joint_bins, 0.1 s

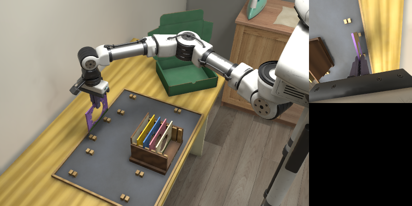R joints 18 96 -91 70 95 -91 -44, 843 178 158, 0 -1 -100, 99 10 0, 4. Torso joints 676. Base. Camera 167 854 1052, 37 -62 -69, -85 -52 0

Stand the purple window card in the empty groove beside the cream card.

131 134 133 134 133 122 132 0 128 128 128 128
